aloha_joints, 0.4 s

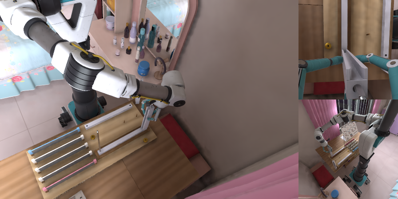R joints 90 -11 -118 59 -73 77 96, 467 165 195, -10 -17 -98, -87 50 1, 23, tips 0 -18 199, 16 9 199, -16 9 199. Torso joints 482. Base. Camera 804 -234 1109, -38 41 -83, 56 82 15
[1.573, -0.190, -2.066, 1.025, -1.272, 1.348, 1.668, 0.13, 0.000, -0.018, 0.199, 0.016, 0.009, 0.199, -0.016, 0.009, 0.199, 0.482, 0.000, 0.000, 0.000]

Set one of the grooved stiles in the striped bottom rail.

[1.564, -0.192, -2.070, 1.018, -1.275, 1.344, 1.664, 0.17, 0.000, -0.021, 0.199, 0.019, 0.010, 0.199, -0.019, 0.010, 0.199, 0.482, 0.000, 0.000, 0.000]
